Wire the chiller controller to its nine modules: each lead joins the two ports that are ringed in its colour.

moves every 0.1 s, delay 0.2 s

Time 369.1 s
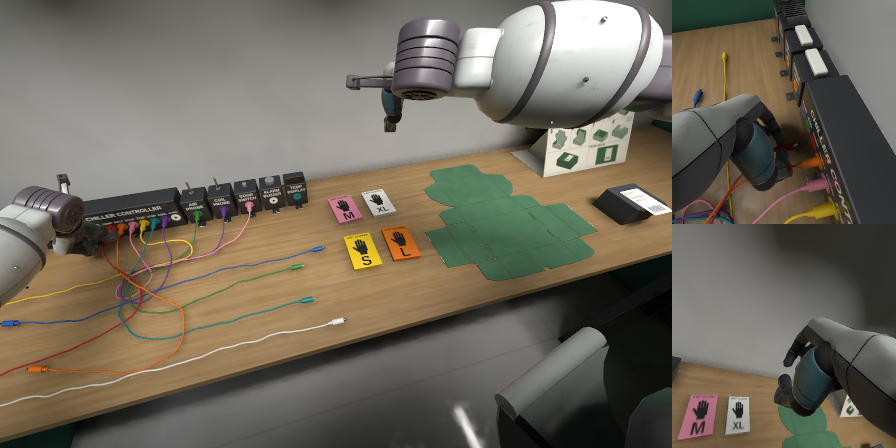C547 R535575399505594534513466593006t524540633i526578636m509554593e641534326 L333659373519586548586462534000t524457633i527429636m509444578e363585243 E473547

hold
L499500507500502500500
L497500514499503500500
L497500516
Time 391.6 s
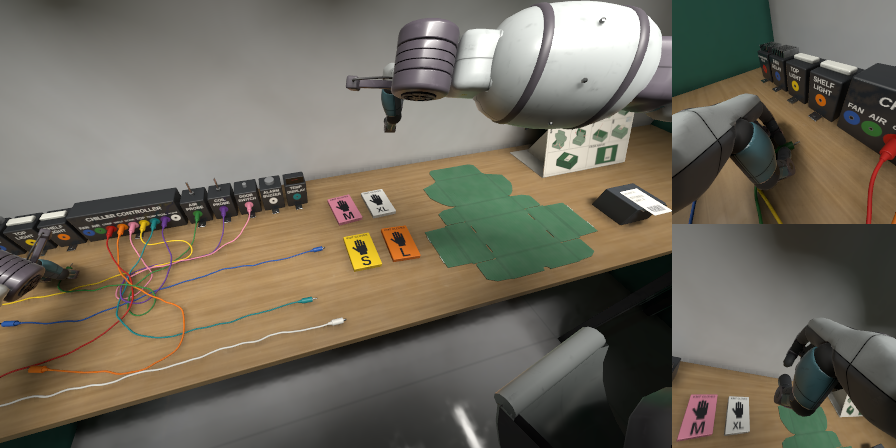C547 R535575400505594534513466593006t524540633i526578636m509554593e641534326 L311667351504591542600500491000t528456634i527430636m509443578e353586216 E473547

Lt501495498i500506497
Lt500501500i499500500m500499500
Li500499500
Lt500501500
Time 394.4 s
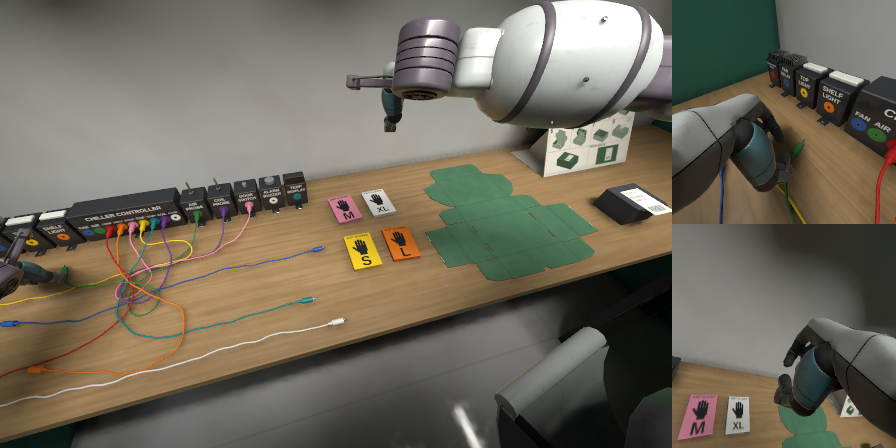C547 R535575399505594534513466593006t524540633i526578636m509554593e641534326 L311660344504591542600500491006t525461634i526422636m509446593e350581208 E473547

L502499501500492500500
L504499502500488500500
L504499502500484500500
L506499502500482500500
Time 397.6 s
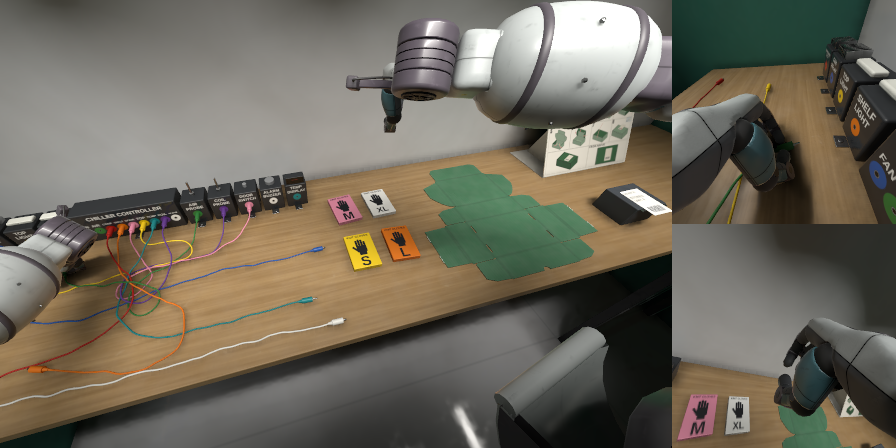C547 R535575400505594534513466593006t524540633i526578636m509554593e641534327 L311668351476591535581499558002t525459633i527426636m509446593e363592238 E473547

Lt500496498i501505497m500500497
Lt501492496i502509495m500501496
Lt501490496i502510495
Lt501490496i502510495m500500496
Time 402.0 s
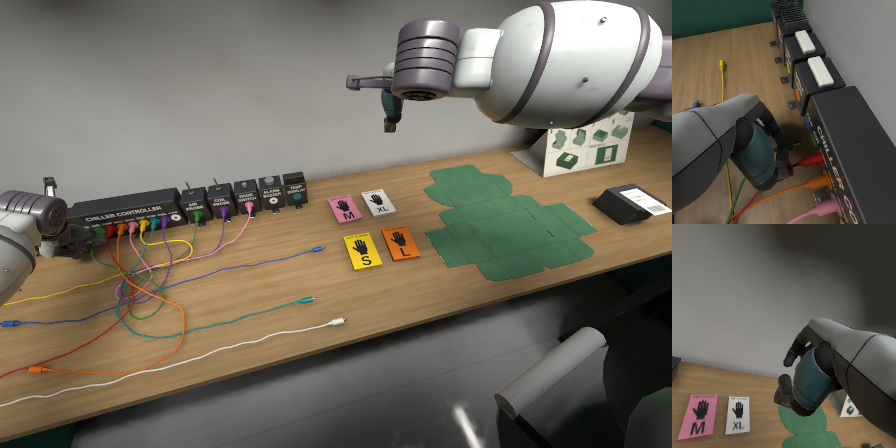C547 R535575400505594534513466593006t524540633i526578636m509554593e641534326 L326659370521586546588463531000t525457633i527429636m509444578e363589241 E473547

L498499506
L496499513
L496499514500499500500
L497500511
L498499507
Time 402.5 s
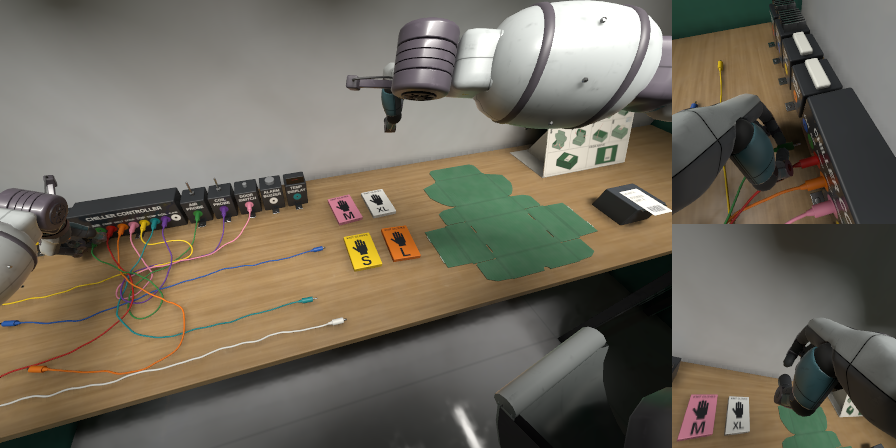C547 R535575400505594534513466593006t524540633i526578636m509554593e641534327 L325659373521586546587462531000t525457633i527429636m509444578e365589246 E473547

L499499505
L499500503
hold
hold
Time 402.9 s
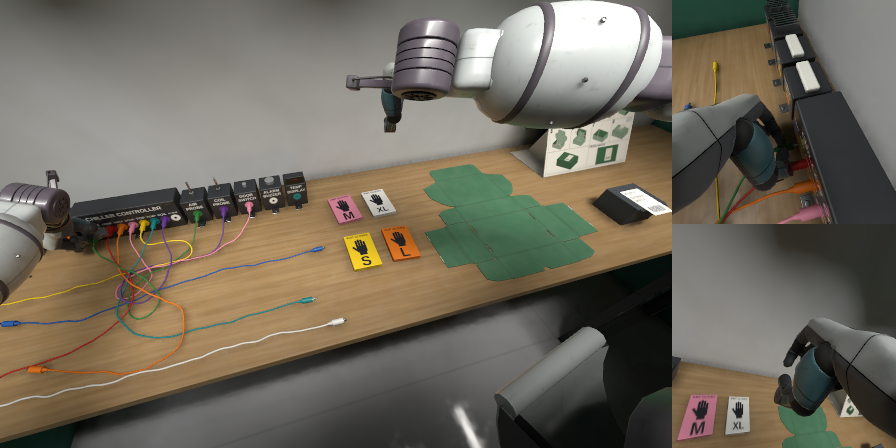C547 R535575400505594534513466593006t524540633i526578636m509554593e641534326 L325659376520586546587463531000t525457633i527429636m509444578e367588249 E473547

hold
Lt502492497i501508496m500500501
L500500501t502488495i502512494
L499500503t503487494i503512493
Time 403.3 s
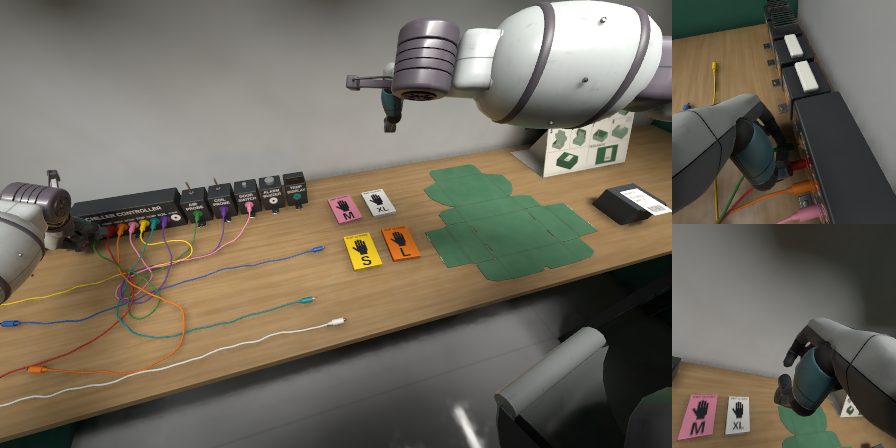C547 R535575400505594534513466593006t524540633i526578636m509554593e641534326 L324659377520586547587463531000t525457633i527429636m509444578e367588249 E473547

L499500504
Lt503485493i503513492
L499500502t503483492i502516491
Lt504480490i502519489
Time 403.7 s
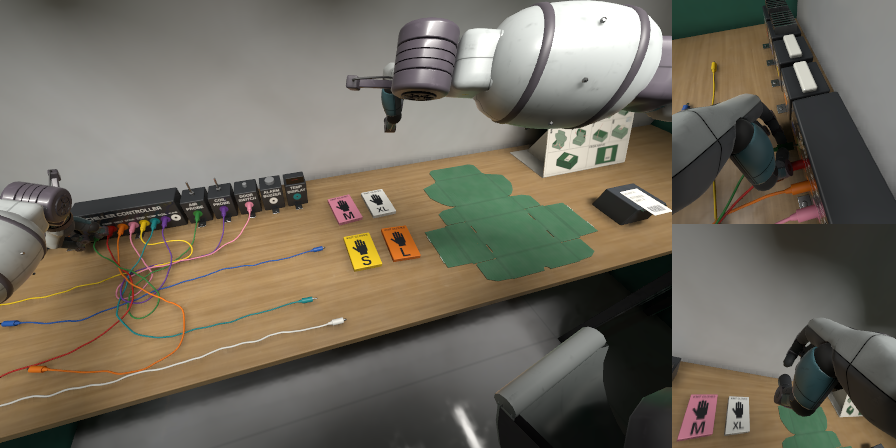C547 R535575400505594534513466593006t524540633i526578636m509554593e641534326 L324659377520586546587463531000t525456633i529430635m509444579e367588250 E473547

Lt504478488i503521487
Lt505475486i505522486
L499501501t506473483i506524483
L498501504m500500499
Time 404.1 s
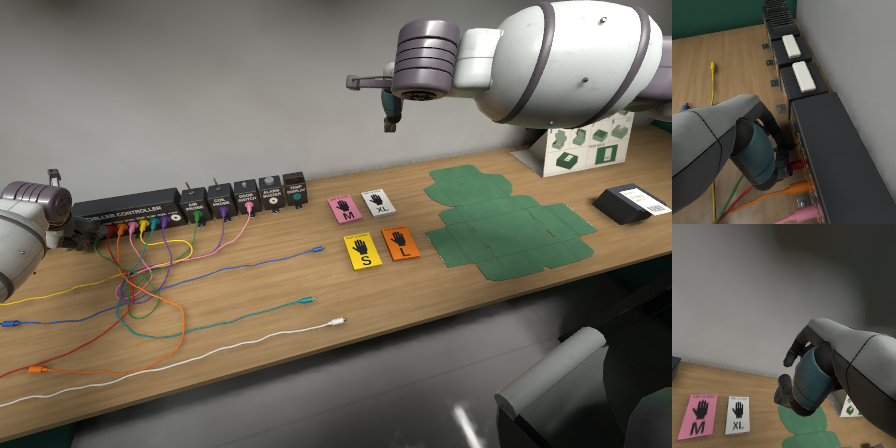C547 R535575400505594534513466593006t524540633i526578636m509554593e641534326 L324658378520586547587463531000t524456633i527430636m509444579e367588250 E473547

L496500507t506473484
L496500509500500500500
L497500510
L496501509
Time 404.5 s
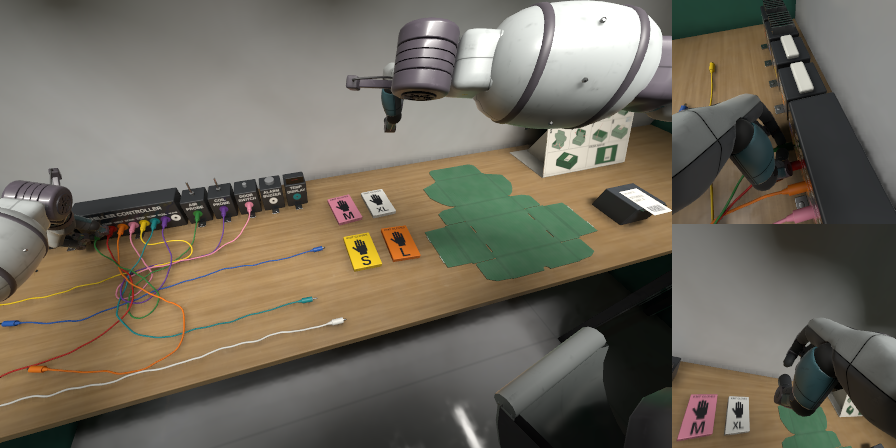C547 R535575400505594534513466593006t524540633i526578636m509554593e641534327 L323658379520586547587463531000t524456633i527430636m509444578e368588252 E473547

L495500507t505473484i506525483
L495500507
L496501507
hold
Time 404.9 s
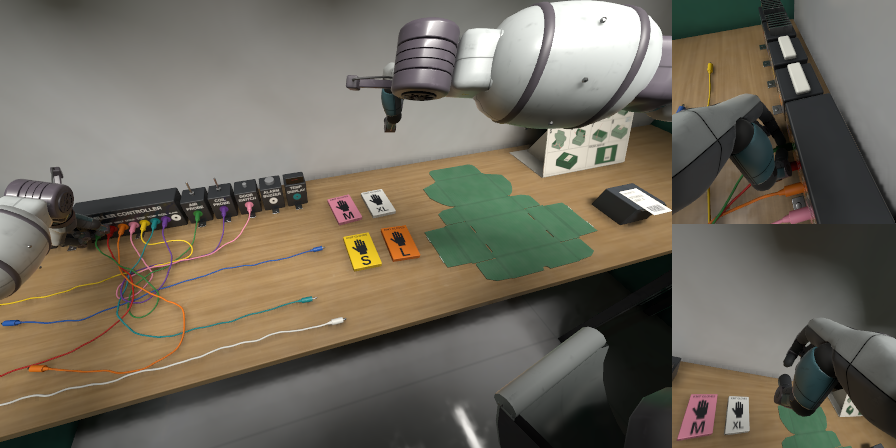C547 R535575400505594534513466593006t524540633i526578636m509554593e641534327 L323658381520586547587463531000t522456633i527430636m509444578e369588254 E473547

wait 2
L498501503t503486493i503514492e499496501
L499501500t501500500i500501500e497496498
L499501500t500501500i500499500
L499501500t500501500
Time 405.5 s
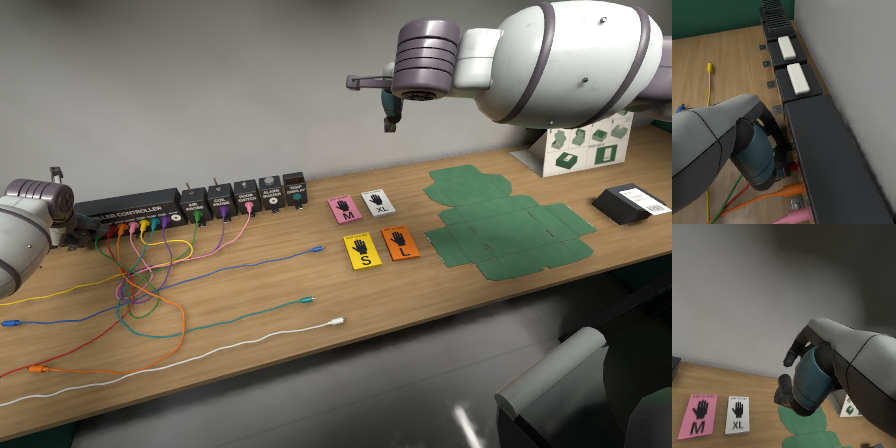C547 R535575400505594534513466593006t524540633i526578636m509554593e641534327 L323658380520586547587463531000t522456633i528430636m509444578e368587253 E473547

L499497498i500499500
L498492495t500500499i499499500
L498483489t500504500i499495500m500500501
L501475483t501505500i499494499m500501506
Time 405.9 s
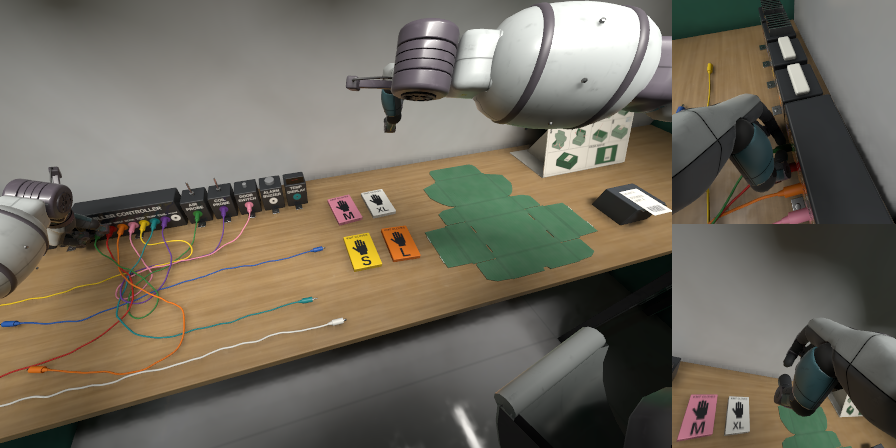C547 R535575400505594534513466593006t524540633i526578636m509554593e641534326 L323658379520586547587463531001t521458633i527429636m509444578e368586251 E473547

L508466475500501500500t502503500m500501507
L520464470500503500500t502500500m500500507e476491459
L536471475501508501500t502499500m500500507e479493461
L548482485502512502500m500500507e486498469
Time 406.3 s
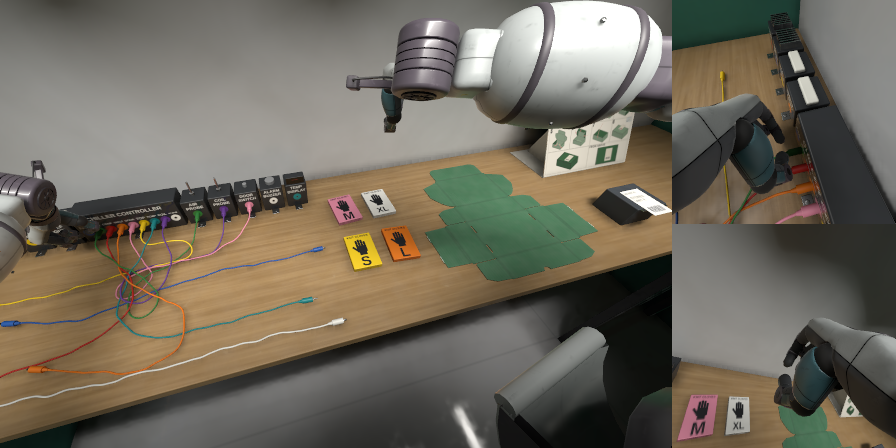C547 R535575400505594534513466593006t524540633i526578636m509554593e641534326 L325647372520586547588463531007t523462633i526423635m509445584e360584239 E473547

L556492495502516503500m500501506e494502480
L558497500502517503500e497504487
L559500502502518503500e499505491
L559502502502518503500e500506494
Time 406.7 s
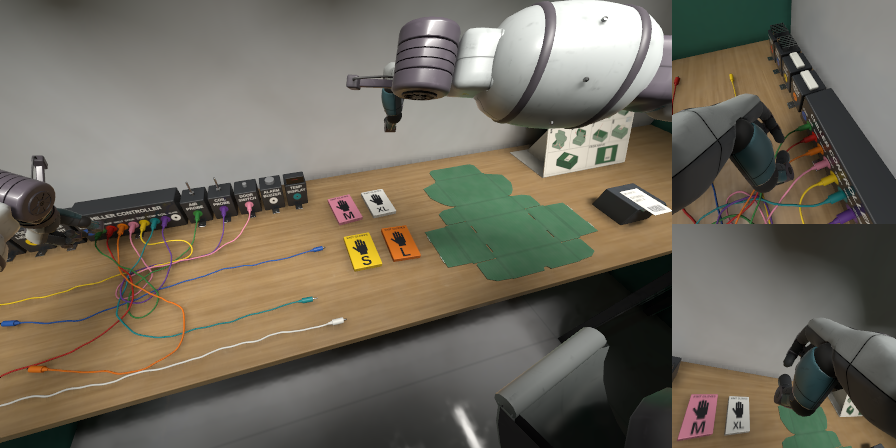C547 R535575400505594534513466593006t524540633i526578636m509554593e641534326 L345640366524586545593467514006t524461633i526423635m509446592e356584229 E473547

L559499503503518503500e501505497
L559500502503518503500e502505499
L559501502502517503500e503506501
L558500503502517503500e504505504
